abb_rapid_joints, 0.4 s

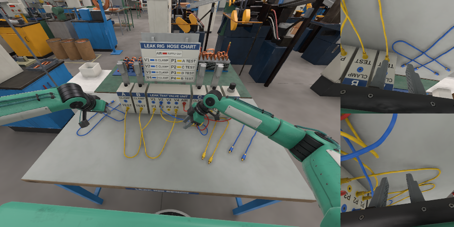R joints 63 34 -71 99 84 -70 -34, 585 -46 931, 0 51 -86, -100 -2 -1, 35. L joints 104 74 -112 121 64 -61 54, 573 377 1007, 50 -1 -87, 1 100 0, 35. Torso joints 668. Base. Camera 136 7 1461, 70 5 -71, 7 -100 0
T_ROB_R: MoveAbsJ [63.0,34.3,-70.5,98.6,84.5,-70.2,-34.0], vmax, fine, tool0;
T_ROB_R: g_MoveTo 34.5;
T_ROB_L: MoveAbsJ [103.6,73.5,-111.9,120.6,64.3,-60.6,54.3], vmax, fine, tool0;
T_ROB_L: g_MoveTo 34.6;
Set_torso [668.2];
Set_base [0.0,0.0,0.0];

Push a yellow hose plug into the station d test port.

T_ROB_R: MoveAbsJ [61.8,39.0,-71.4,96.6,97.7,-86.4,-80.1], vmax, fine, tool0;
Set_base [-0.1,0.0,0.0];
